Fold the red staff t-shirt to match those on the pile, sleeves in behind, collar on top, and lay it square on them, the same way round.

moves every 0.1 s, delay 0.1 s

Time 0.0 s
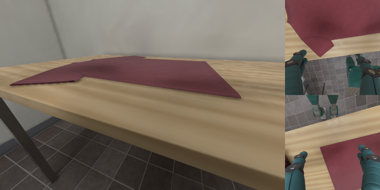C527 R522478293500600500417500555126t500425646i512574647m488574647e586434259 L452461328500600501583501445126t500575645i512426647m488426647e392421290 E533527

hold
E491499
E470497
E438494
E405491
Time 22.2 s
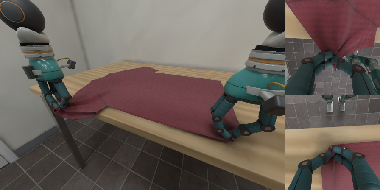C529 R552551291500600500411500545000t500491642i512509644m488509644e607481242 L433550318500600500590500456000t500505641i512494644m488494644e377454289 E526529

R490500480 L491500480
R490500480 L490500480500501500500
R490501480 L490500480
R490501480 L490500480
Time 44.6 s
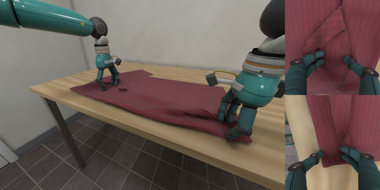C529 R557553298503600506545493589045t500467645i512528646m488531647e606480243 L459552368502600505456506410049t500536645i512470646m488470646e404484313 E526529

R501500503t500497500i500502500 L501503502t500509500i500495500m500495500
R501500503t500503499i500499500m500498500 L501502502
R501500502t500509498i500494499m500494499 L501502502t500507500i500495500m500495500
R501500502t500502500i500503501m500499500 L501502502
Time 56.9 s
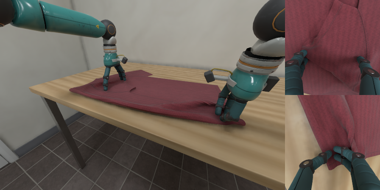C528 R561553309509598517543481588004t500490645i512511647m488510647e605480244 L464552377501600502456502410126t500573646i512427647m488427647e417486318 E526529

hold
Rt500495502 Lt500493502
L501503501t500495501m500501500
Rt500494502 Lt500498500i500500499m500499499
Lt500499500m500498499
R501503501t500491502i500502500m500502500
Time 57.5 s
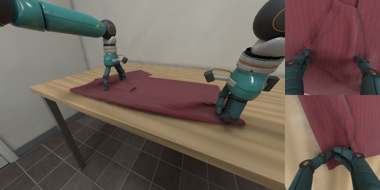C528 R561553309509598517543481588004t500490645i512511647m488510647e605480244 L464552377501600502456502410121t500570646i512432648m488433648e417486318 E526529

R502503502499501500500t500491502 Lt500499500
R502503502498501501500t500489502i500504500m500504500 Lm500499499
R502504502497500501500t500489502 Lt500499500
R502504502497500501500t500488502i500505500m500505500
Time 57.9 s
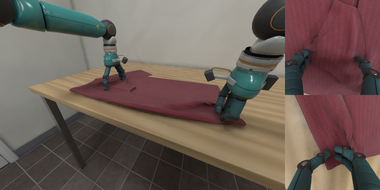C528 R562553309508598516544482588011t500485645i512513646m488513647e604480245 L464552377501600502456502410122t500571646i512431647m488432648e417486318 E526529

R502504502497500501500t500488502
R501504502497500501500t500487501i500505500m500505500
R501504502497500501500t500488501
R501504502t500486501i500504500m500505500
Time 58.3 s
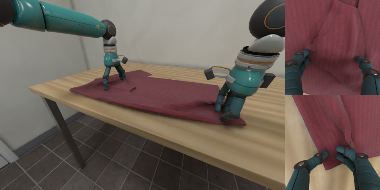C528 R562553311506599512544487589021t500479645i512518646m488517647e603480246 L464552377501600502456502410123t500571646i512431647m488431647e417486318 E526529

R501504501498500500500i500503500 L500502500
R501504501498500500500t500488502i500505500m500505500
R502504502t500490502 L500502500500500500500
R502504502499500501500t500489502i500505500m500505500
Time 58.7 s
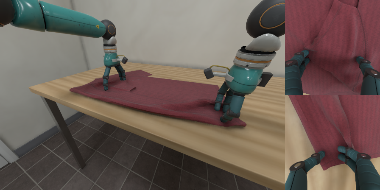C528 R563553312505599510544489589033t500472645i512522647m488522647e602480247 L464552377501600502456502410123t500571646i512431647m488431647e417486318 E526529

R501504501m500503500
R501504501499500500500t500490501i500504500m500504500
R501504501499500500500i500503500m500503500
R501504501499500500500t500490501i500504500m500505500
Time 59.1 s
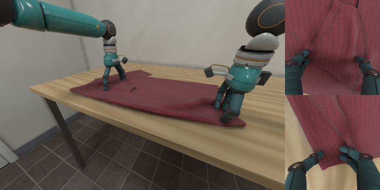C528 R563552313504600508545491589042t500467645i512526647m488526647e602480247 L464552377501600502456502410123t500571646i512431647m488431647e417486318 E526529

R501504501499500500500t500492501
R501504501t500491501i500505500m500507500
R501504501499500500500m500506500
R502504502t500491500i500505500m500508500
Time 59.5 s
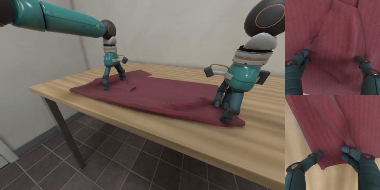C529 R564552313503600507545492589050t500463646i512530647m488530647e601480248 L464552377501600502456502410123t500571646i512431647m488431647e417486318 E526529

R502504502m500507500
R501504502t500491500i500505500m500509500
R501504502t500493500i500505500m500508500
R501504502499500500500t500492500i500507500m500510500
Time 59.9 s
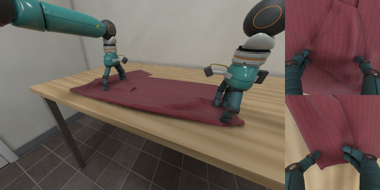C528 R564553315503600506545493589060t500459645i512534646m488536646e600480248 L464552377501600502456502410123t500571646i512431647m488431647e417486318 E526529

R501504501i500505500
R501503501t500492500i500505500m500508500
R501503502t500494500i500503500
R501503502t500500501i500498500m500499500
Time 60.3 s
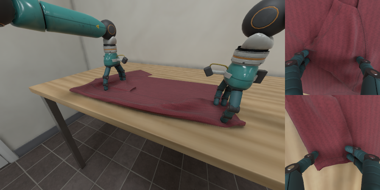C529 R565553316503600505545494589073t500453645i512540646m488547646e600481249 L464552377501600502456502410123t500571646i512431647m488431647e417486318 E526529

Rt500510500i500492500m500491500
Rt500520498i500486498m500484499
Rt500529495i500481497m500479498
Rt500522496
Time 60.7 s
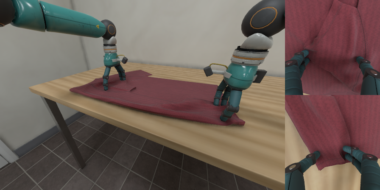C528 R565553316503600505545494589046t500469644i512529645m488534646e599481249 L464552377501600502456502410123t500571646i512431647m488431647e417486318 E526529

Rt500511499i500490499
Rt500504501i500493500m500493500
Rt500500502i500496501
Rt500499502i500498501m500498501
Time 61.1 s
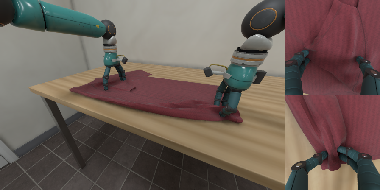C529 R565553316503600505545494589024t500480643i512519645m488523645e599481249 L464552377501600502456502410123t500571646i512431647m488431647e417486318 E526529

Rt500499501i500498501m500498501
Rt500499501i500499501m500499501
Rt500499501
hold
Rt500499501
hold
hold
hold
hold
hold
hold
hold
Rt500498500
hold
hold
Rt500499501
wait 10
R500504499493499503500t500498500i500501500m500501500 Li500499500
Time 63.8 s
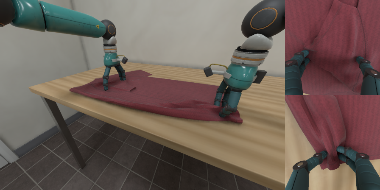C529 R565553316503600506545494589025t500478645i512518646m488523646e599481249 L464552377501600502456502410123t500571646i512431647m488431647e417486318 E526529

R500505499488499506500t500492501i500508501m500506501 Lt500501500i500498500m500498500
R499504498490499505500t500483501i500519501m500515501 Lt500503500i500496500m500496500
R498505496t500480501i500524501m500519501 Lt500504500i500496500m500495500
R498506496499500500500t500484500i500524501m500519501 Li500497500
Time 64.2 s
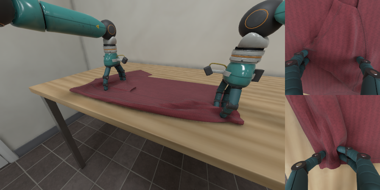C529 R565553315497600495544506590035t500472646i512522646m488526646e597482252 L464552377501600502456502410126t500572646i512429647m488429647e417486318 E526529

R499505496i500522500m500516500 Lt500502500i500498500
R500505497500500500500i500520500m500513499
R500505497i500517500m500510499
R500505497i500514500
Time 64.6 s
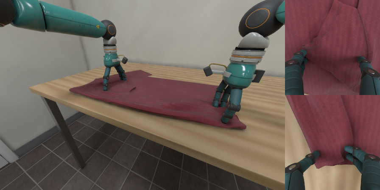C528 R564553314497600496544505590069t500456646i512540646m488544646e598482251 L464552377501600502456502410126t500575646i512426647m488426647e417486318 E526529

R500505497499500500500 Li500499499
R499505497t500501500i500505501
R499505497t500505499i500495501m500494501
R499505497499500500500t500510499i500489501m500489501
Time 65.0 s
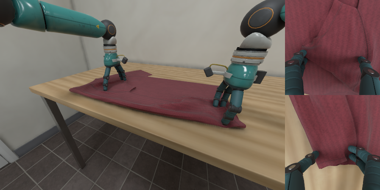C528 R563553313498600496544504590076t500456646i512547645m488550646e598482250 L464552377501600502456502410126t500575646i512426647m488426647e417486318 E526529

R499505496t500515498i500484500m500484500
R499504495
R499504495t500507499
R498504495t500498501i500498501m500498501
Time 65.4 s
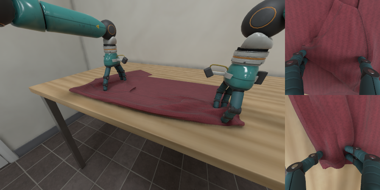C529 R563553312498600497544503590052t500469644i512537645m488539646e599482249 L464552377501600501456502410126t500576646i512425646m488426647e417486318 E526529

R498504495499500500500t500493501i500502501
R498504495t500482502i500512502m500510501 Lt500500499i500501500
Rt500492501i500503501m500501500
R499504496t500488500i500512501m500508500
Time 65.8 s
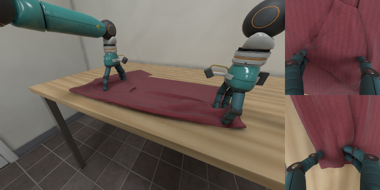C528 R562553311498600498544503590057t500464645i512537646m488539647e600482249 L464552377501600501456502410126t500576645i512426646m488426647e417486318 E526529

R499504496t500497500i500508501m500504500 Lt500499500
R498504496t500489500i500518501m500513500
R499505496t500497500i500512501m500507500 Lt500499501
R499505496499500500500t500490500i500521499m500514499 Li500500501
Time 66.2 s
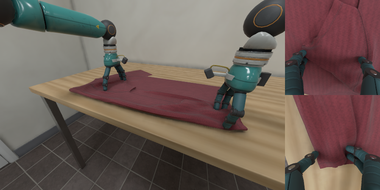C528 R562553309498600498544503590078t500452646i512545647m488548647e601482248 L464552377501600502456502410126t500576645i512426646m488426647e417486318 E526529

R500505497t500497500i500515499m500507499 Lt500499501
R500505497t500490500i500521498m500514499
R500504497t500497500i500513499m500506500
R500504497t500491500i500516498m500510500
